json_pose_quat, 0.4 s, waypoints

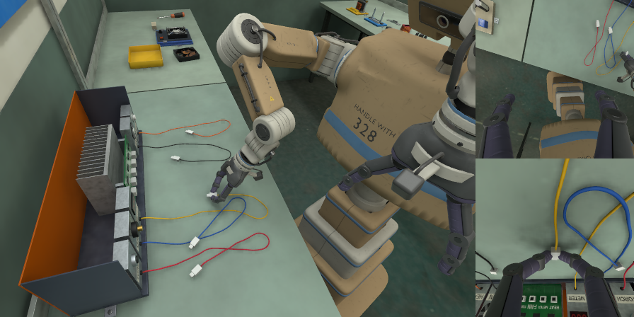R 438 -257 21, 46 -27 -85, 50 87 0, 8, tips 0 -12 145, 0 13 146. L 390 126 352, 0 0 -100, 0 -100 0, 126, tips 0 75 146, 0 -74 147. Base. Camera 672 146 646, -43 -55 -71, -81 59 4
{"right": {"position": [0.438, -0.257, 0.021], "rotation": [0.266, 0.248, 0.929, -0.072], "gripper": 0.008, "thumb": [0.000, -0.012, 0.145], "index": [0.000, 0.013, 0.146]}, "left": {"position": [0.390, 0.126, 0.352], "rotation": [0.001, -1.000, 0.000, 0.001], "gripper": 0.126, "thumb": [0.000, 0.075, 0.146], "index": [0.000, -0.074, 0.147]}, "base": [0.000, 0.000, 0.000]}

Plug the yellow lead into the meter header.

{"right": {"position": [0.462, -0.289, 0.065], "rotation": [0.267, 0.224, 0.935, -0.065], "gripper": 0.000, "thumb": [0.000, 0.000, 0.140], "index": [0.000, -0.008, 0.136]}, "left": {"position": [0.390, 0.126, 0.353]}}
